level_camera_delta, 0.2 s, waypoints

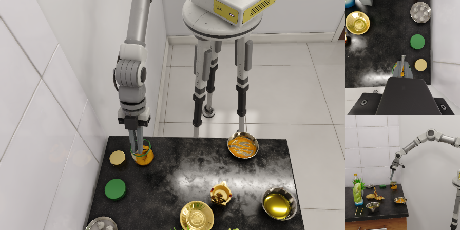R -163 695 399, -9 94 -33, -99 -3 16, 7. Camera 1677, -7 80 59, 100 8 0

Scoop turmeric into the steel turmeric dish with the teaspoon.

R504497496505488501493
